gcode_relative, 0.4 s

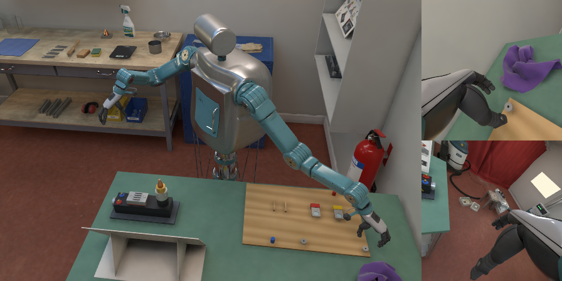R 472 -315 249, 0 0 -100, 100 0 0, 96, tips 15 -12 123, 21 106 124, 4 106 125. L -107 825 88, 0 0 -100, 41 -91 0, 61, tips 15 -9 125, 23 -85 126, 6 -85 125. Base. Camera 866 1157 1283, -43 -64 -64, -83 56 -1

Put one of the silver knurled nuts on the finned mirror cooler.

T2 G91 G1 X1.5 Y0.4 Z-16.5 A0.0 B0.0 C0.0 S50.1
T2 M100 (thumb) 0.0 -8.3 0.0
T2 M100 (index) 0.0 8.7 0.0
T2 M100 (middle) 0.0 8.4 0.0
